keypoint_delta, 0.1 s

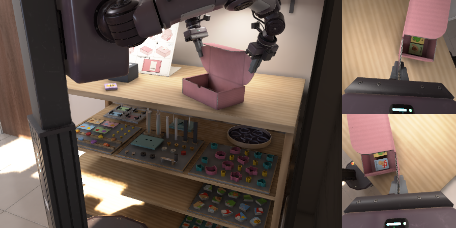R 323 351 1234, -19 91 38, 89 -1 46, 2. L 143 350 1492, 29 91 -31, -74 1 -67, 2. Base. Camera 506, 0 40 92, 100 0 0

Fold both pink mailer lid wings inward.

R484500494518499512512499502 L489500486515499513505500511 B500500500
